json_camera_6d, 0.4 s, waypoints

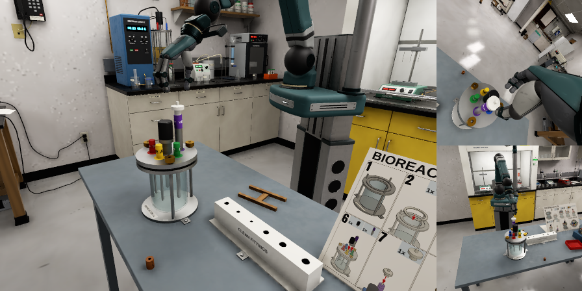R -118 -168 729, -2 94 34, -81 19 -55, 48, tips 15 15 125, 24 78 125, 6 78 126. Base. Camera 478, 1 -94 -35
{"arm": {"position": [-0.118, -0.168, 0.729], "rotation": [0.582, 0.287, -0.761, -0.813, 0.186, -0.552], "gripper": 0.048, "thumb": [0.015, 0.015, 0.125], "index": [0.024, 0.078, 0.125], "middle": [0.006, 0.078, 0.126]}, "base": [0.000, 0.000, 0.000]}

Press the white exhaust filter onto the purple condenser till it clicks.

{"arm": {"position": [-0.117, -0.183, 0.724], "rotation": [0.587, 0.290, -0.756, -0.809, 0.193, -0.555], "gripper": 0.049, "thumb": [0.015, 0.015, 0.125], "index": [0.024, 0.079, 0.125], "middle": [0.006, 0.079, 0.125]}, "base": [0.000, 0.000, 0.000]}
